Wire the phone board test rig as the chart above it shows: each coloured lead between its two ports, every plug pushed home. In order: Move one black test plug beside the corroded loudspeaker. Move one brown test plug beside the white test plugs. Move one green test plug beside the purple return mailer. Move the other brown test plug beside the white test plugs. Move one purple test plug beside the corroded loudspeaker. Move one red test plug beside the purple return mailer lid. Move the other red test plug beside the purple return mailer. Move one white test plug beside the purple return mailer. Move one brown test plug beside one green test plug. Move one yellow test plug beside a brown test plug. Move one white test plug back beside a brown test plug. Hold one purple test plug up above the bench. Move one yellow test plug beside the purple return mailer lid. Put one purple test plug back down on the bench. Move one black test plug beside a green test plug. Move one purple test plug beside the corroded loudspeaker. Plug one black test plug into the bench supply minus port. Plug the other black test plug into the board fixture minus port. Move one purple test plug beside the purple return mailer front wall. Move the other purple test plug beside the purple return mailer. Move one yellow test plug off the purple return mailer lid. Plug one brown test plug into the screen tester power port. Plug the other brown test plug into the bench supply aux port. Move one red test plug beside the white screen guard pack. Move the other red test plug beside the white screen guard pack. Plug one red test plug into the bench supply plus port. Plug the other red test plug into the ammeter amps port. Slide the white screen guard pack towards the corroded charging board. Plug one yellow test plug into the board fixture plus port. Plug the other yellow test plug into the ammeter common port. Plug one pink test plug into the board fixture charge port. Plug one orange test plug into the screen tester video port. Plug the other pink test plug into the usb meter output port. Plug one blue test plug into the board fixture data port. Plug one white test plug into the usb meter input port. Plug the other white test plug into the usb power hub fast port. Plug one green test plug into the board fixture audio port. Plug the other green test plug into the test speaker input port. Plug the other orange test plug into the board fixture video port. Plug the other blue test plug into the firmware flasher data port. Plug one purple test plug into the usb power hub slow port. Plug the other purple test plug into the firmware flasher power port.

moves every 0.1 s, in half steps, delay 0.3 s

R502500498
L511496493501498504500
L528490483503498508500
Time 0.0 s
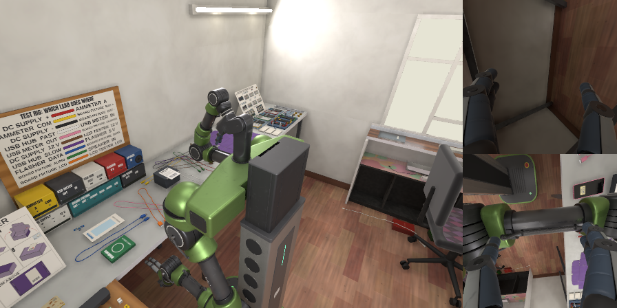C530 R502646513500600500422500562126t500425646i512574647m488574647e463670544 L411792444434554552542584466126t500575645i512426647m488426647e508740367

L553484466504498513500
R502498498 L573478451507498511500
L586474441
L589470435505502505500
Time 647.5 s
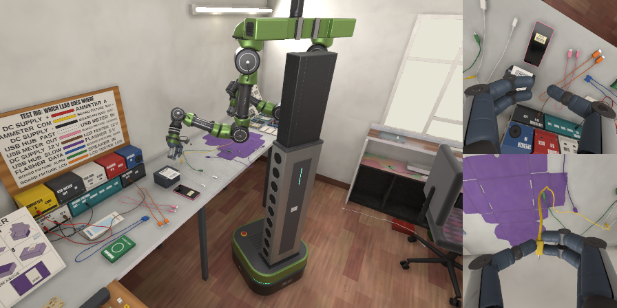C530 R503666669481597513446501416005t500488627i512510630m488509630e583642623 L428683542500600500476500403020t500519629i512482631m488482631e515650561

R413362453509480521500
R413362453509480521500
R413362453509480521500
R413362453509480523500
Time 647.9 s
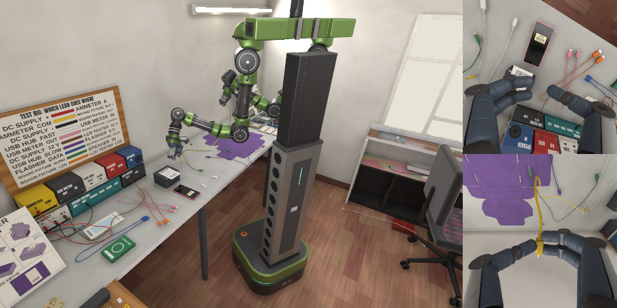C530 R488644662468593516455500411005t500488627i512510630m488509630e572637622 L428683542500600500476500403020t500519629i512482631m488482631e516650561

R415362453507480523500
R415364453507482523500
R413364453507482523500
R413368455505482521500
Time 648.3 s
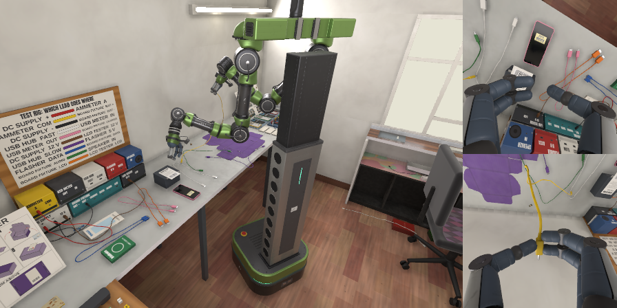C530 R473621655456588517466500406005t500488627i512510630m488509630e560629620 L428683542500600500476500403020t500519629i512482631m488482631e516650561

R411374454504482519500
R409382456504484517500
R407388458502486514500
R407394458503488510500
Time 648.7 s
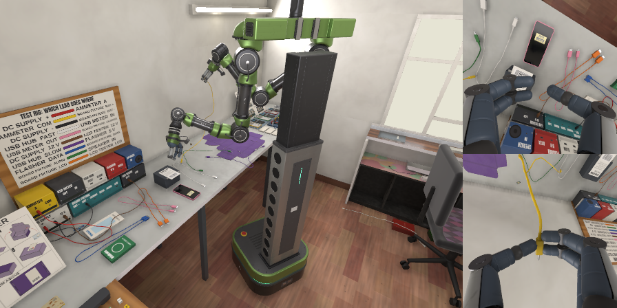C530 R458600647444582514475500403005t500488627i512510630m488509630e548617618 L428683542500600500476500403020t500519629i512482631m488482631e516650561

R407402458501488508500
R407408458501490504500
R404414459499490504500
R406414462500492502500
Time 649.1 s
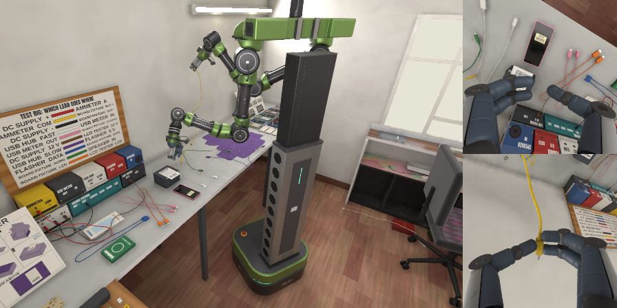C530 R442582640438578511483500402005t500488627i512510630m488509630e537602615 L428683542500600500476500403020t500519629i512482631m488482631e516650561

R414418465499492504500
R423418468499494506500
R443424476501496510500
R461428487500498512500
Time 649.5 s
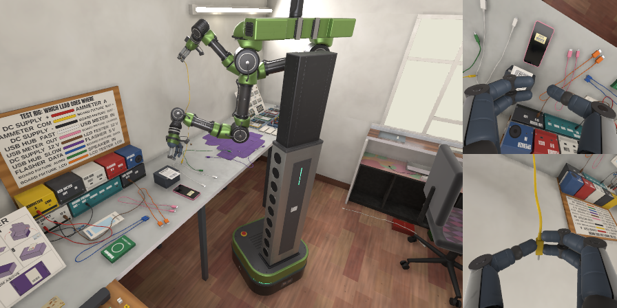C530 R428570635437577508487500401005t500488627i512510630m488509630e528582612 L428683542500600500476500403020t500519629i512482631m488482631e516650561

R480436499502498512500
R493444511501500510500
R505458523501502506500
R512472532500504502500
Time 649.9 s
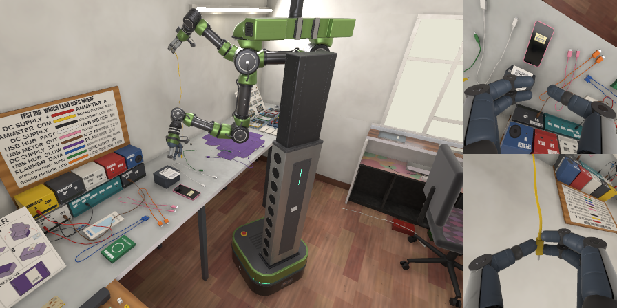C530 R416556630433574507490500400005t500488627i512510630m488509630e525563610 L428683542500600500476500403020t500519629i512482631m488482631e516650561

R518484535501506496500
R521492537499506494500
R524498535499506492500
R524502535499506492500
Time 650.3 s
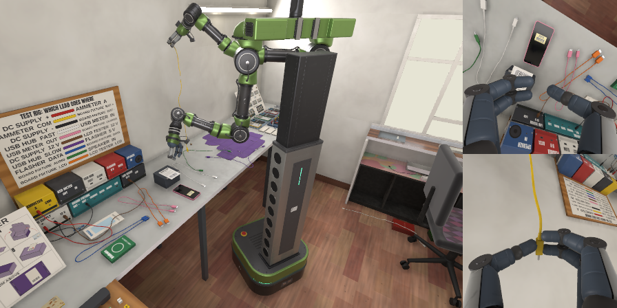C530 R416549634431572508489500401005t500488627i512510630m488509630e525557612 L428683542500600500476500403020t500519629i512482631m488482631e516650561

R524510531499506490500
R523518527499504490500
R520528521500504488500
R516530516499502490500
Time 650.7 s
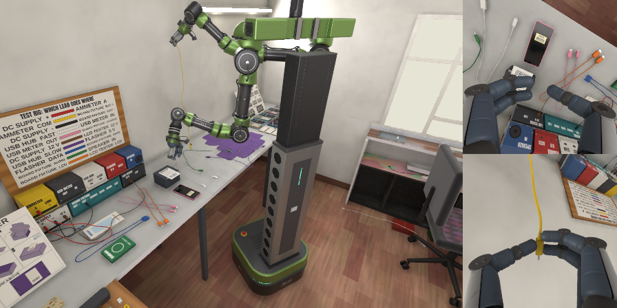C530 R418549640435575509486500401005t500488627i512510630m488509630e525556615 L428683542500600500476500403020t500519629i512482631m488482631e516650561

R513522510499502492500
hold
hold
R506500499
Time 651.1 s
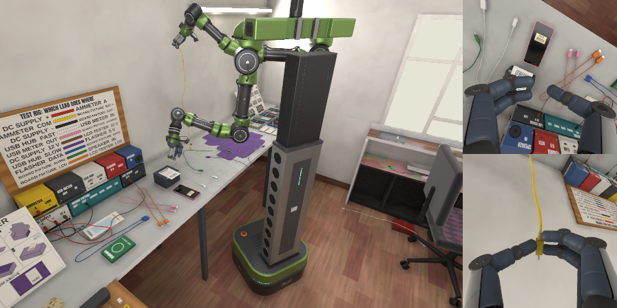C530 R421554644439579510484500401005t500488627i512510630m488509630e525557617 L428683542500600500476500403020t500519629i512482631m488482631e516650561

hold
hold
hold
hold
